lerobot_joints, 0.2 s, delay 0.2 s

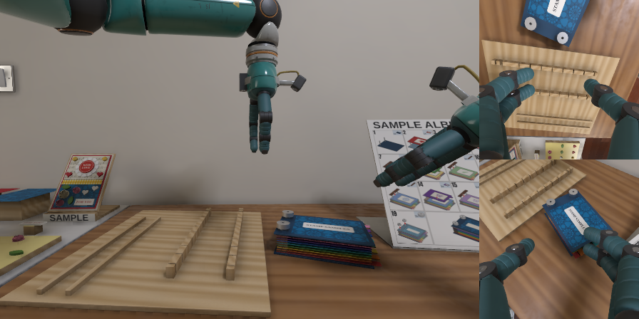R joints 77 24 -18 90 70 -83 64, 575 67 165, 14 76 -63, 98 -18 0, 60, tips 0 -39 145, 12 37 147, -12 38 147. L joints 120 73 -81 85 -75 94 -105, 563 281 206, 0 -1 -100, -80 -60 0, 61, tips 0 40 145, 12 -38 146, -12 -38 147. Torso joints 399. Base. Head 36 4. Camera 172 53 212, 81 58 -8, 58 -81 0
{"right_j1.pos": 77.2, "right_j2.pos": 23.6, "right_j3.pos": -18.5, "right_j4.pos": 90.0, "right_j5.pos": 69.9, "right_j6.pos": -82.8, "right_j7.pos": 63.7, "right_grip.pos": 47, "right_thumb_x.pos": 0.0, "right_thumb_y.pos": -39.2, "right_thumb_z.pos": 145.3, "right_index_x.pos": 11.5, "right_index_y.pos": 37.5, "right_index_z.pos": 146.8, "right_middle_x.pos": -11.5, "right_middle_y.pos": 37.9, "right_middle_z.pos": 146.8, "left_j1.pos": 119.6, "left_j2.pos": 73.5, "left_j3.pos": -81.3, "left_j4.pos": 85.0, "left_j5.pos": -74.9, "left_j6.pos": 93.9, "left_j7.pos": -105.0, "left_grip.pos": 48, "left_thumb_x.pos": 0.0, "left_thumb_y.pos": 39.6, "left_thumb_z.pos": 145.1, "left_index_x.pos": 11.5, "left_index_y.pos": -38.0, "left_index_z.pos": 146.3, "left_middle_x.pos": -11.5, "left_middle_y.pos": -38.3, "left_middle_z.pos": 146.6, "t1.pos": 399.1, "forward.pos": 0.0, "left.pos": 0.0, "turn_left.pos": 0.0, "pan.pos": 35.5, "tilt.pos": 4.4}

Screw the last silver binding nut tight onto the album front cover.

{"done": true}
